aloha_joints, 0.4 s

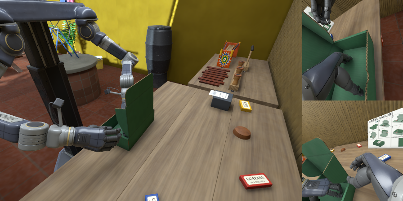R joints 69 50 -87 81 113 -39 -5, 554 -169 941, 4 86 -50, 99 1 10, 26, tips 15 26 124, 21 67 125, 4 67 126, -12 67 122, -28 66 109. L joints 28 51 -90 81 52 -52 -2, 480 -8 800, -3 6 -100, -55 83 7, 96, tips 15 12 123, 21 -106 124, 4 -107 125, -13 -107 122, -28 -103 103. Torso joints 600. Base. Camera 870 -459 1334, -40 75 -53, 88 48 1
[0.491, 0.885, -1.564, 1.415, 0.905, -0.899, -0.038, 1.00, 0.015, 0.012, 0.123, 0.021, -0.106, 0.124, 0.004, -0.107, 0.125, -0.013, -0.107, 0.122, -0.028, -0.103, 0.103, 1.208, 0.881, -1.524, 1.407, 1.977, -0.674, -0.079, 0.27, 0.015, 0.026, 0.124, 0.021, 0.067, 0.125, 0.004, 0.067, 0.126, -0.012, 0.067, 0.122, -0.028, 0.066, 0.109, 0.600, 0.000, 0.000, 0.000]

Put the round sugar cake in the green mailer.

[0.476, 0.890, -1.565, 1.393, 0.917, -0.921, -0.036, 0.92, 0.015, 0.012, 0.124, 0.021, -0.105, 0.124, 0.005, -0.097, 0.128, -0.013, -0.107, 0.121, -0.028, -0.105, 0.102, 1.221, 0.913, -1.491, 1.375, 1.994, -0.764, -0.121, 0.43, 0.015, 0.019, 0.125, 0.021, 0.076, 0.125, 0.004, 0.075, 0.125, -0.012, 0.076, 0.122, -0.027, 0.078, 0.110, 0.600, 0.000, 0.000, 0.000]
